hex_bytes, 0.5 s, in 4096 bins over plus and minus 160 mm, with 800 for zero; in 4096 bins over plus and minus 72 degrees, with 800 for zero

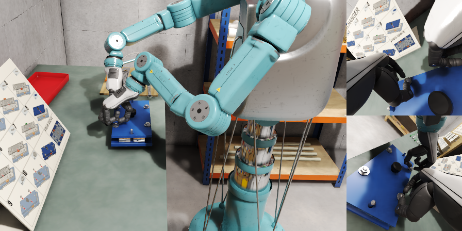R -172 575 1078, 0 100 1, 0 1 -100, 6, tips 18 32 107, 18 62 108, 7 44 72. L -156 575 952, -1 100 0, 88 1 48, 6, tips 17 -32 107, 18 -62 108, 7 -44 71. Base. Camera 635, 2 49 87, 100 -5 0

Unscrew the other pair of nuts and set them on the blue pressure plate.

7FF7F17DD8057FEA70F1E8008008008017F07FA8007F98128057F07DA7FA800A70EFF8008008008008008007FA7FF811800800800
